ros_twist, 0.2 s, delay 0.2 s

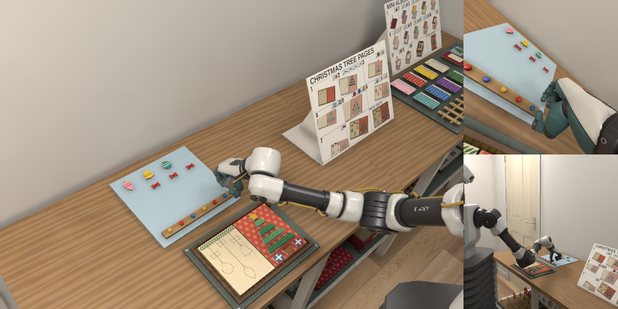R 485 -513 37, 0 0 -100, 72 -69 0, 11, tips 18 29 106, 18 65 108, 7 44 74, -10 40 66, -22 39 60. Base. Camera 502 309 1008, -1 -71 -71, -99 -7 9

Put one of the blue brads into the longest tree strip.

twist: {linear: {x: -0.001, y: 0.001, z: -0.039}, angular: {x: 0.00, y: 0.00, z: 0.00}}
gripper: {position: 0.011}
thumb: {thumb_x: 0.000, thumb_y: 0.000, thumb_z: 0.000}
index: {index_x: 0.000, index_y: 0.000, index_z: 0.000}
middle: {middle_x: 0.000, middle_y: 0.000, middle_z: 0.000}
ring: {ring_x: 0.000, ring_y: 0.000, ring_z: 0.000}
little: {little_x: 0.000, little_y: 0.000, little_z: 0.000}
cmd_vel: {linear: {x: 0.000, y: 0.000}, angular: {z: 0.00}}
